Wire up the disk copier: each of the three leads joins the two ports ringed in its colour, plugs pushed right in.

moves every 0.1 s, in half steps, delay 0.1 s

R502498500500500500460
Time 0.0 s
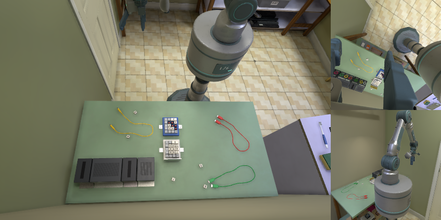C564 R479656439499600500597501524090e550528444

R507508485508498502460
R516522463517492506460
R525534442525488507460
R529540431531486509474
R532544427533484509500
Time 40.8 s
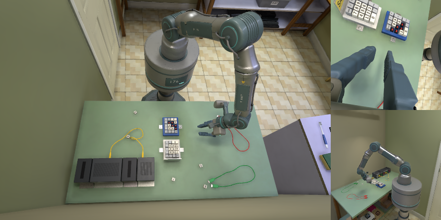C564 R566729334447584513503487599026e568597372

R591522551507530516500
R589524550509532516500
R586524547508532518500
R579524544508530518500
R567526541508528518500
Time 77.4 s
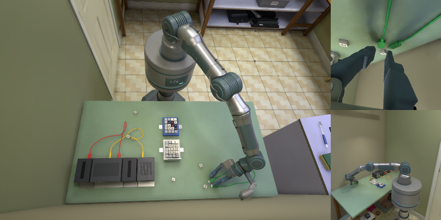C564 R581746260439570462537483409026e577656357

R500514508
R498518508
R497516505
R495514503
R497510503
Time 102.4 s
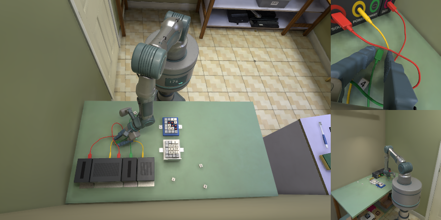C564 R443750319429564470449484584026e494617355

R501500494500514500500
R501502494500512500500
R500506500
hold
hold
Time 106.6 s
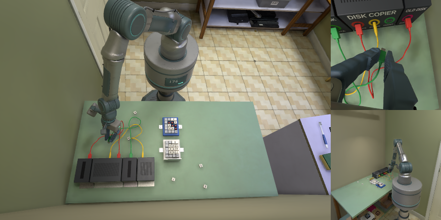C564 R435735316484590460408501540015e475594379

R476508487482472506500
R475508484479472510500
R477512483479474512500
R480512481476478515500
R482510480476480517500
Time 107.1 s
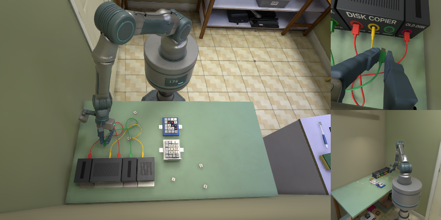C564 R428739311490581442401499515015e465601381

R486508479478482518500
R489508477478482518500
R491506476480486518500
R493504474483488515500
R498502471488492510500
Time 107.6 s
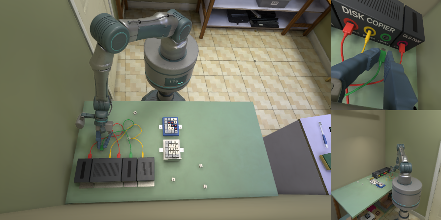C564 R424742304489566426401484501015e458611380

R502500474
R503496484
R503496497
hold
hold
hold
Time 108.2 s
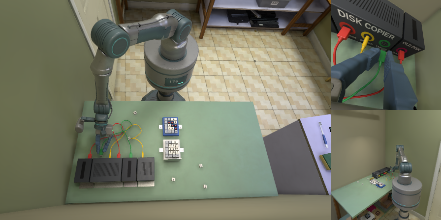C564 R424742299489563423402482499015e458615377

R501498494500502500500
R503498488
R503498486
R503496488
R502496490
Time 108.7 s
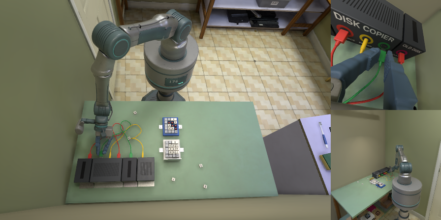C564 R425742297488563423402482500015e459616376

R502496492
R502498492
R502496492
R501496494
hold
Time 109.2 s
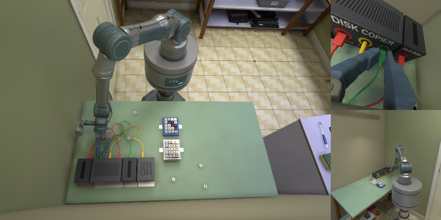C564 R425742295488564424402482500015e460616375

hold
R502496490
R501496484
R501498478
R502498472
hold
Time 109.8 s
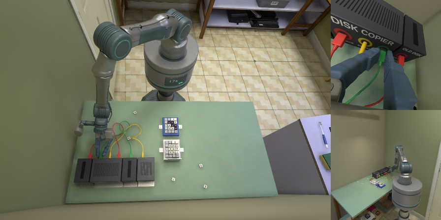C564 R425742295488565425402482500015e460616375

hold
R502496482496500511500
R500496490494500519500
R503498495497500516500
R503498495
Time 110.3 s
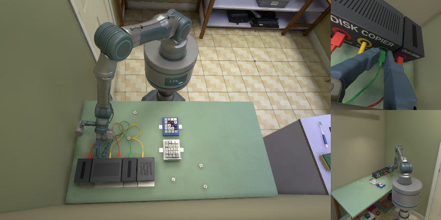C564 R425742294484563424403475500015e462616374

hold
hold
R503496484
R503496476
hold
hold
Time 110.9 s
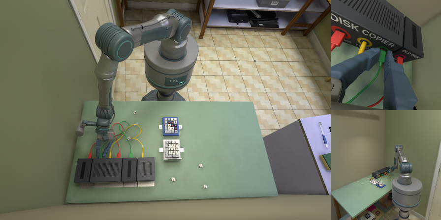C564 R425742294482564425404473500015e462616373

hold
R502498474
R502498470
R502496472
hold
hold
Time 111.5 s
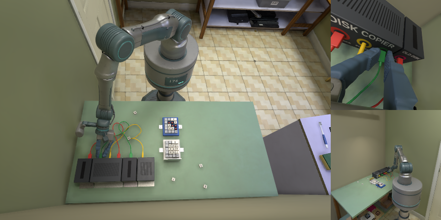C564 R425742293482564425404473500015e463616373

R502496472
R502496470
hold
hold
R503496488
R503496505
R502496509
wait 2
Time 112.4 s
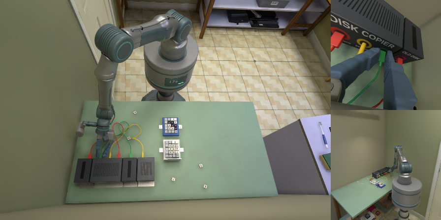C564 R425742293482562424404473500015e462616373

R503496507500500500513
hold
hold
hold
hold
hold
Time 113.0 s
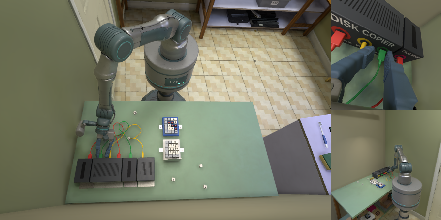C564 R425742294482562424404473500028e462616374

R503486507
R502460517
R512446529502494500500
R532454542508488502500
R551472550512482501500
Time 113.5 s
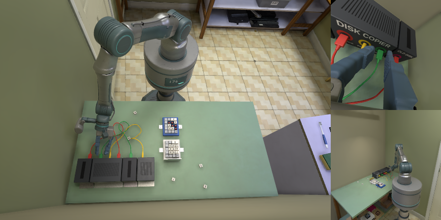C564 R426736297483563424404473499028e463609377

R566486553516476499500
R576496553516472499500
R583504553516470499500
R583510551516468499500
R580510546515468497500
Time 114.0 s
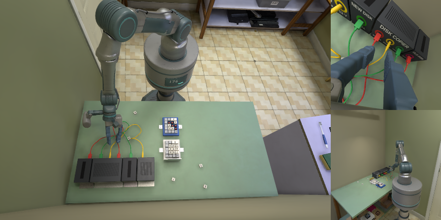C564 R443733311498572431407474475028e467598381

R577512543515470497500
R571512540513474499500
R555508530509480498500
hold
R507500506
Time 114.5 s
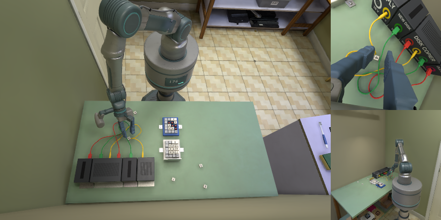C564 R461736321514580442416479450028e470595382

hold
hold
hold
R504518509491502492500
R507538516481504486500
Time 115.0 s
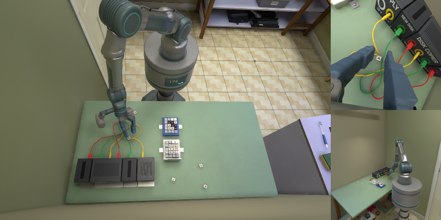C564 R462736321516580442416480449028e470595381

R502548517481504484500
R501544513484504488500
R499536506491502494500
R494526499
R487514493
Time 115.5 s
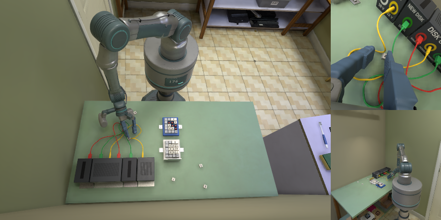C564 R461749324522570432413483454028e459610380

R484508490
R490506488
R501504486
R509502486
R511500488
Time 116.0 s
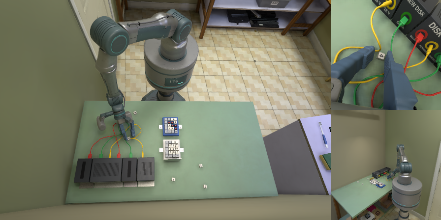C564 R459751320522570432413483454028e458614379

hold
hold
hold
R502500500
R504502501
hold
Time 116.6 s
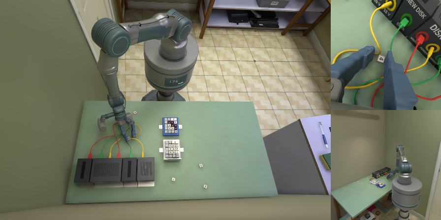C564 R460752319522570432413483454028e459614377

hold
R502502500500500500484
hold
hold
hold
hold
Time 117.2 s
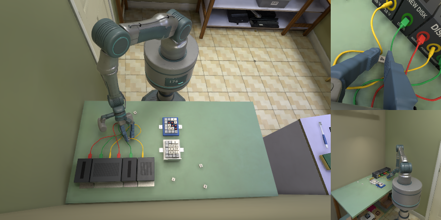C564 R461752319522570432413483454015e459614377

hold
R499494504500508502500
R497490505500518502500
R496488509500528500500
R492492510500534500500
R490494510500538500500
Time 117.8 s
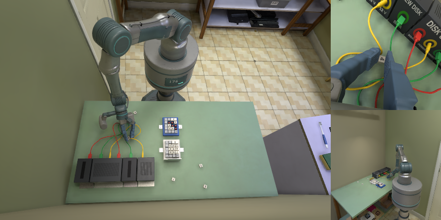C564 R460751320514570430408483465015e461612377

R490496510500538502500
R492498510500538502500
R492500510500538500500
R492504509500532500500
R494504509500526502500
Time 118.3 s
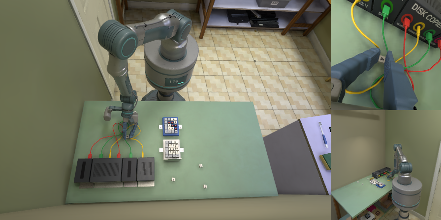C564 R457751322489570429401483499015e467611372

R496502507500516502500
hold
hold
hold
R502496500500500500511
hold
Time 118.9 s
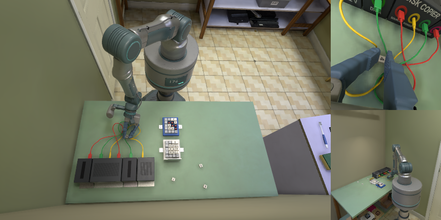C564 R456752323480570431402482511015e470613369

hold
hold
hold
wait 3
R500492502
R497482503
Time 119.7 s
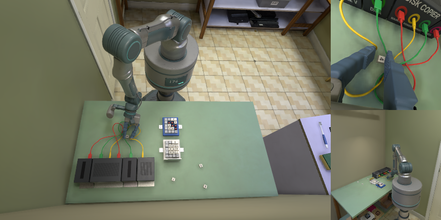C564 R456752323480570431402482511026e470612369

R497468505
R499454506502498498500
R502438511507494495500
R506422518511488494500
R509412523516486493500
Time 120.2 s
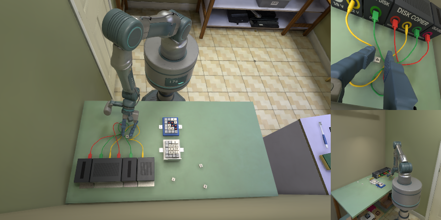C564 R456740324483572433402484508026e472602374

R513408527516486493500
R511416527514488493500
R507430526511490494500
R502452519509492496500
hold
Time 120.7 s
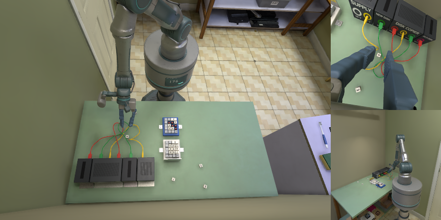C564 R458719331494581441401489495026e480579391

hold
R502498500
hold
R504486511500500500540
R503472523500500500540
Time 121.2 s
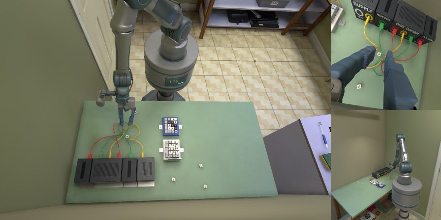C564 R458718331495582442401490494026e481577393

R501462533500500500540
R501462535500500500534
R501472525
R501486513
hold
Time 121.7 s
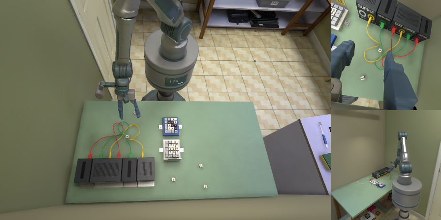C564 R458710338495582443401490494070e485570401

hold
hold
hold
hold
hold
